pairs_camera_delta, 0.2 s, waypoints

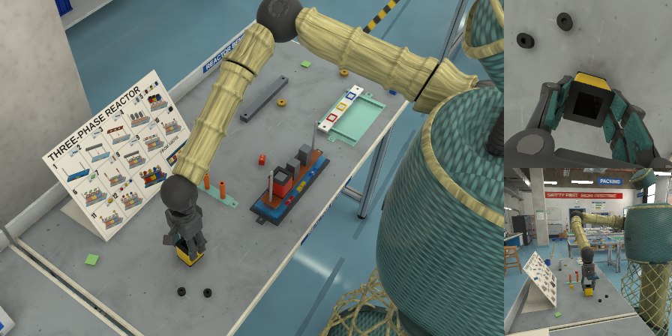R -170 204 1381, 0 64 77, -74 -51 43, 54. Base. Camera 1253, 0 -64 -77

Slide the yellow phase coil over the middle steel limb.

position x=+2 y=-18 z=-16 rotation rx=+0.0 ry=-0.3 rz=-0.4 grip=-15 | base forward=+0 left=+0 turn_left=+0.0
